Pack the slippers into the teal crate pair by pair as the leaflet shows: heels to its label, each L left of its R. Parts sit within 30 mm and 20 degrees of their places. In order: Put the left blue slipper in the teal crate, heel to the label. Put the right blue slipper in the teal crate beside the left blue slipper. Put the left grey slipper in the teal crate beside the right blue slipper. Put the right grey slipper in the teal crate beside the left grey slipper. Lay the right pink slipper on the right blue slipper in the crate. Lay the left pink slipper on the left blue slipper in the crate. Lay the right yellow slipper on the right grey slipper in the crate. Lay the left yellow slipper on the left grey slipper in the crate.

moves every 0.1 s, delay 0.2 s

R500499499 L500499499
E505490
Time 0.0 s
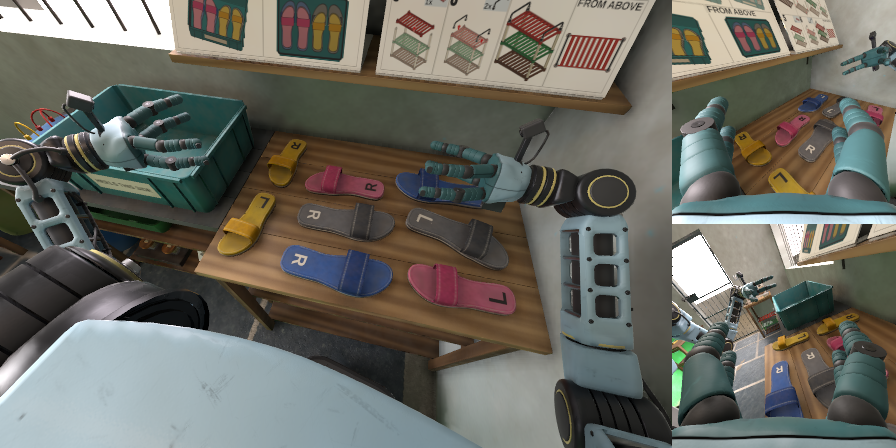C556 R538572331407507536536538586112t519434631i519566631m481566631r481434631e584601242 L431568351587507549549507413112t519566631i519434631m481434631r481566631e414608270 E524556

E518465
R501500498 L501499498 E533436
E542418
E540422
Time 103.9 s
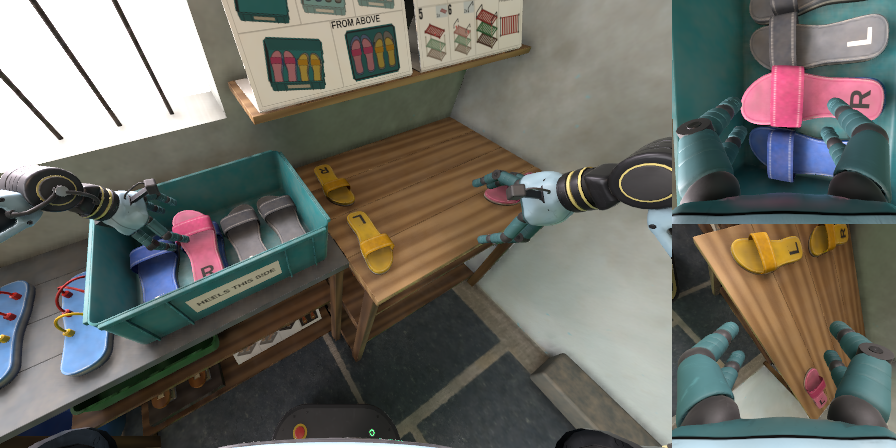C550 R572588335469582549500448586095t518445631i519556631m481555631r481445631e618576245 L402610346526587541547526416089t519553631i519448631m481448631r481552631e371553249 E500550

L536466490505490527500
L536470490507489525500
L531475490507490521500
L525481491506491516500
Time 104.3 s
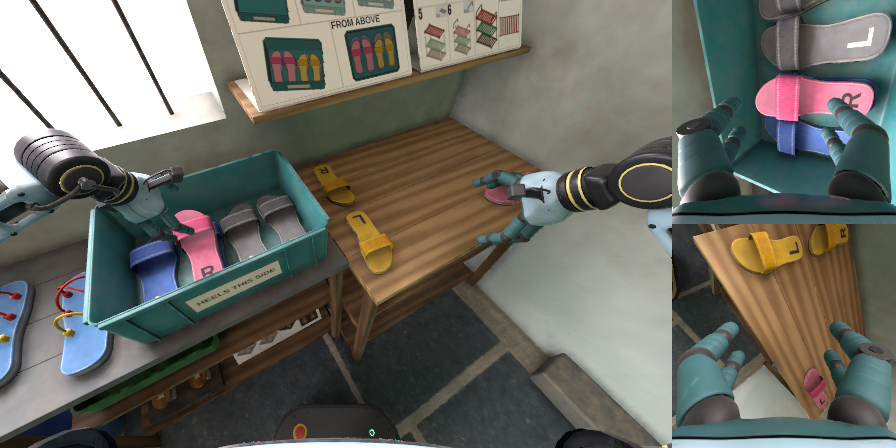C550 R572588335469582549500448586095t518445631i519556631m481555631r481445631e618576246 L412595343495589546543543421090t519553631i519447631m481448631r481553631e372556255 E500550

L515488494504494510500
hold
hold
hold
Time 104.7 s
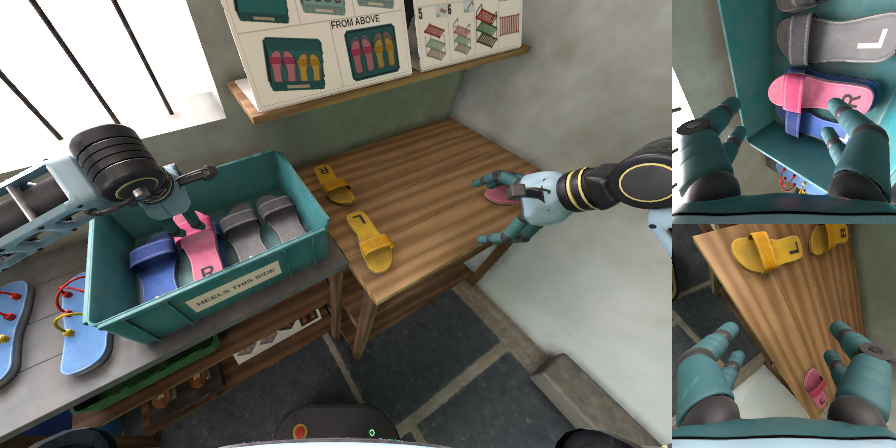C550 R572588335469582549500448586095t518445631i519556631m481555631r481445631e618576245 L421588340472582550540558429090t519553631i519447631m481448631r481553631e377561267 E500550

hold
L501500499
B500496503
B501489507
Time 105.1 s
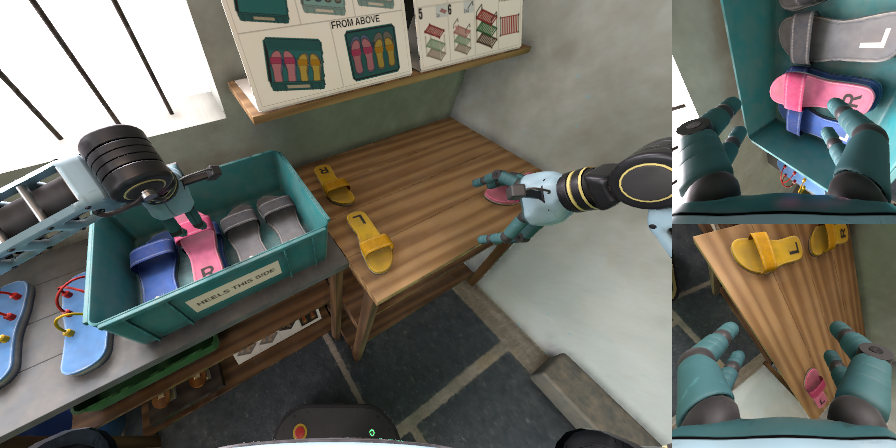C550 R572588335469582549500448586095t518445631i519556631m481555631r481445631e618576245 L421587340470581551540559430090t519553631i519447631m481448631r481553631e378561268 E500550

B502480512
B503472517
B504464522
B505458526
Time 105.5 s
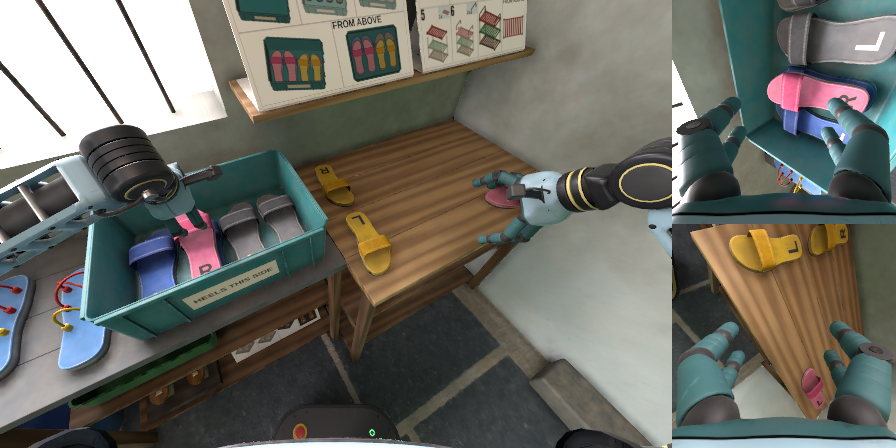C550 R572587335470582549500448586095t518445631i519556631m481555631r481445631e619576246 L422588340471581551540559430090t519553631i519447631m481448631r481553631e379561268 E500550

B506452530
B507446534
B508441537
B508437539
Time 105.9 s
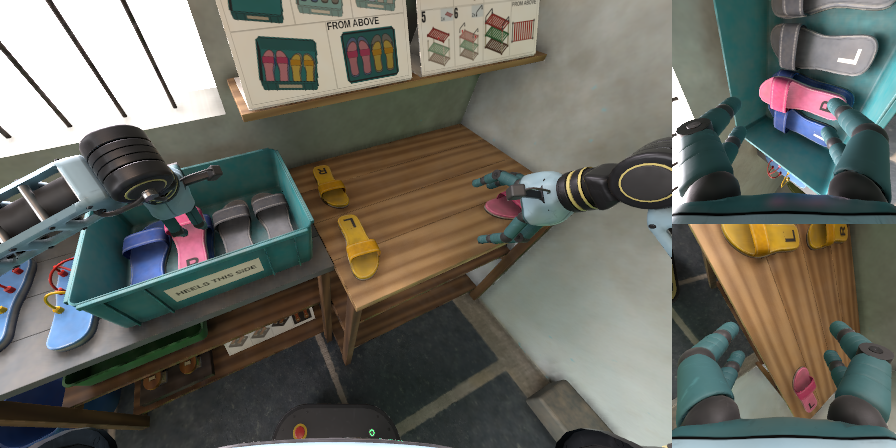C550 R572588335469582549500448586095t518445631i519556631m481555631r481445631e619576246 L421587340470581551540559430090t519553631i519447631m481448631r481553631e378561268 E500550

B509434541
B509432542
B509432542
B509432542
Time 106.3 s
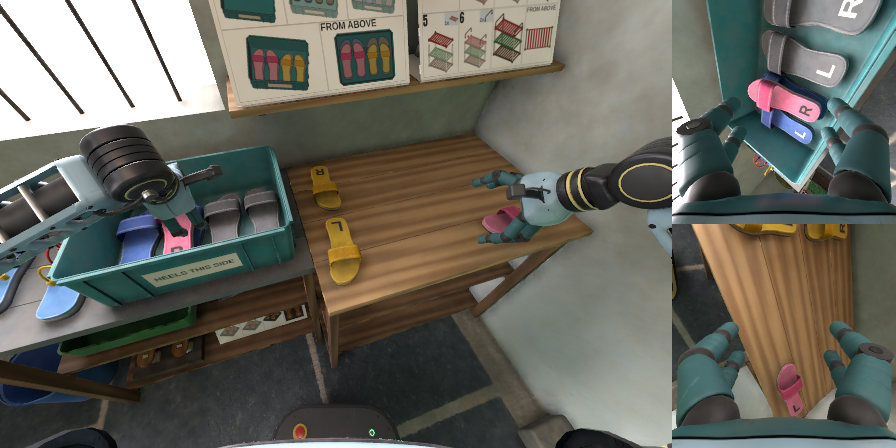C550 R572588335469582549500448586095t518445631i519556631m481555631r481445631e618576246 L421587340470581551540559430090t519553631i519447631m481448631r481553631e378561268 E500550

B509433542
B509434541
B508438539
B508442536
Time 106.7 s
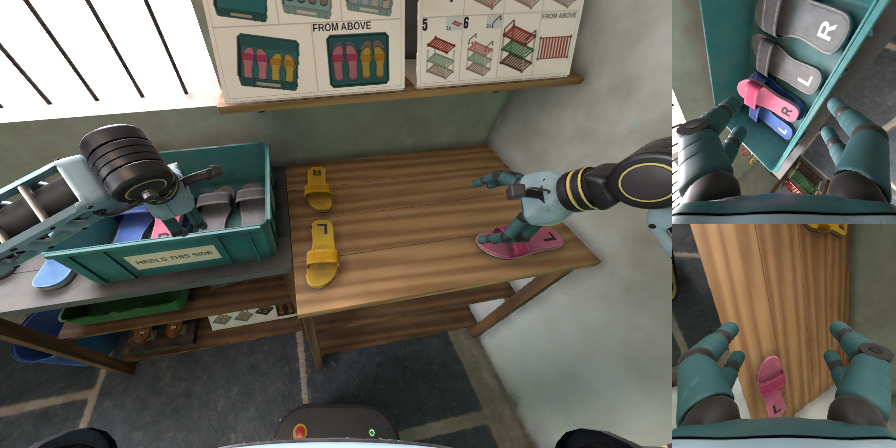C550 R572588335469582549500448586095t518445631i519556631m481555631r481445631e615576244 L421587340470581551540559430090t519553631i519447631m481448631r481553631e375561270 E500550

B507447533
B506452530
B505459526
B504466521
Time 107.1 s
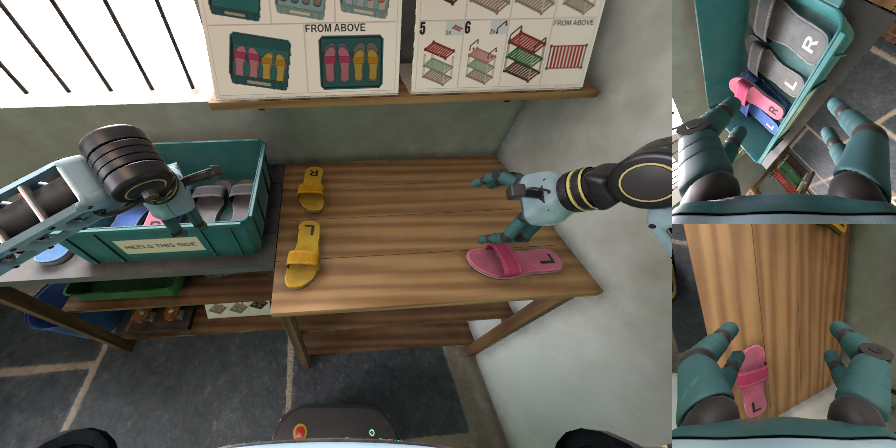C550 R572588335469582549500448586095t518445631i519556631m481555631r481445631e618576246 L421587340470581551540559430090t519553631i519447631m481448631r481553631e377561268 E500550

B502474516
B502482511
B501490506
hold
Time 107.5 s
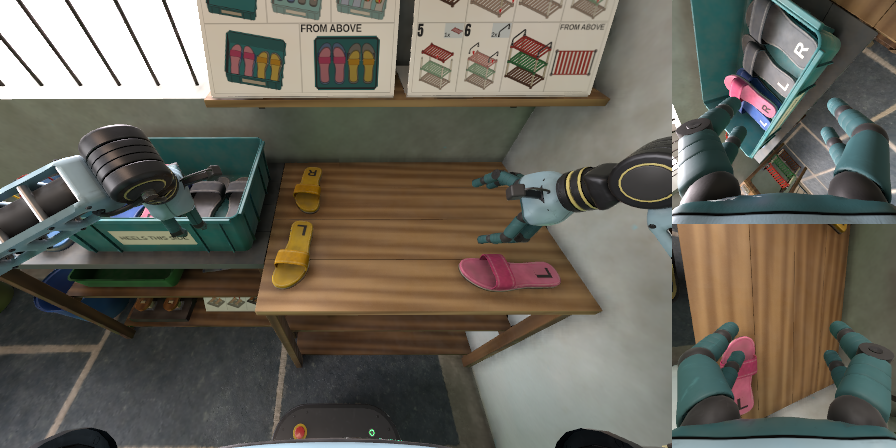C550 R571588335469582549500448586095t518445631i519556631m481555631r481445631e616576245 L421587340470581550540559430090t519553631i519447631m481448631r481553631e376561268 E500550

L498500499
hold
hold
hold
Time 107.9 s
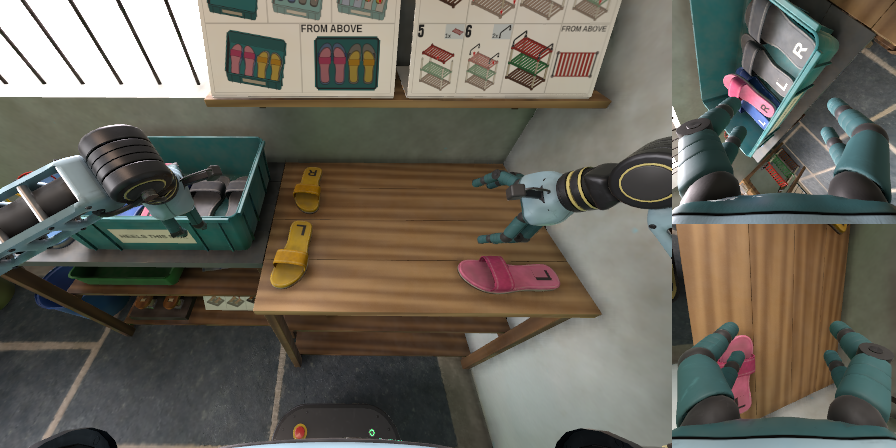C550 R572588335469582549500448586095t518445631i519556631m481555631r481445631e618576246 L421587340470581550540559430090t519553631i519447631m481448631r481553631e378561268 E500550

R504503498501493497500t500501500i500498500m500499500
R507507497502486495500t500505501i500492501m500493501r500507501
R511511495504479491500t500501500i500498500m500499500r500501500
R514514495506474489500t500506501i500492501m500492501r500508501
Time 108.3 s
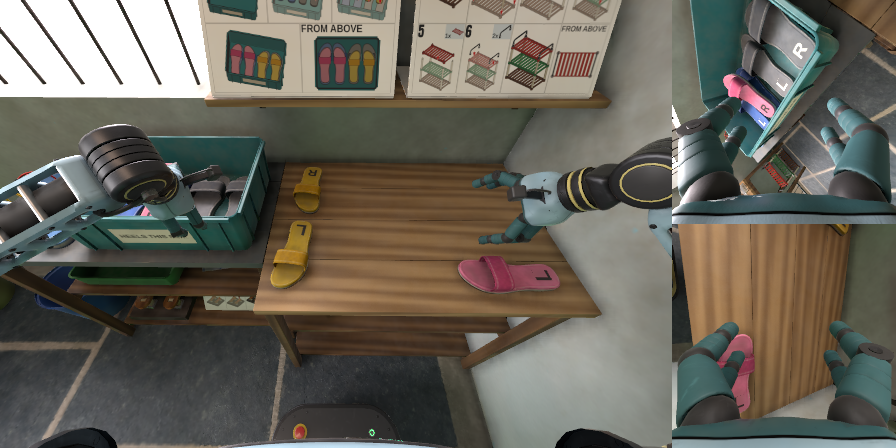C550 R572588335469582549498448586095t518445631i519555631m481555631r481445631e618576245 L421587340470581551540559430090t519553631i519447631m481448631r481553631e378561268 E500550

R515517494507471487500t500499500i500502500m500501500r500499500
R516519493507470486500
R516521492507470484500r500497499
R518523492507471482500
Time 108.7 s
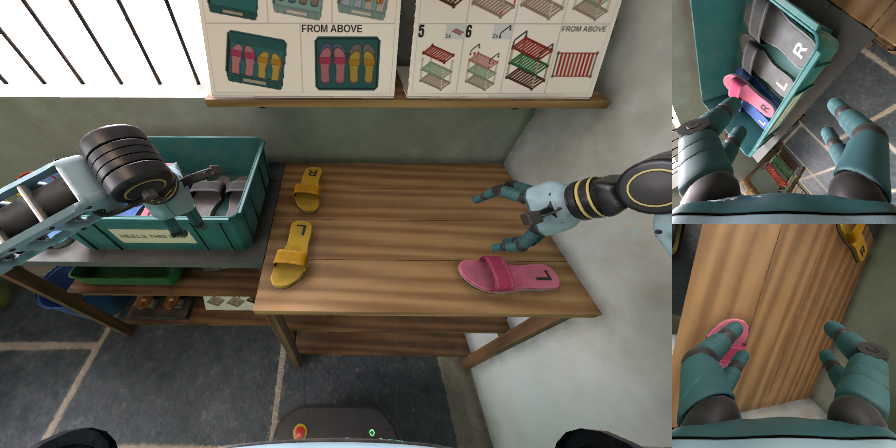C550 R576593333465583544468445577084t518449632i519550632m481550632r481450632e618578242 L421587340470581551540559430090t519553631i519447631m481448631r481553631e378561268 E500550

R519525491505471480500
R520527490503471477500
R521528489500470475500
R522529488498471474500
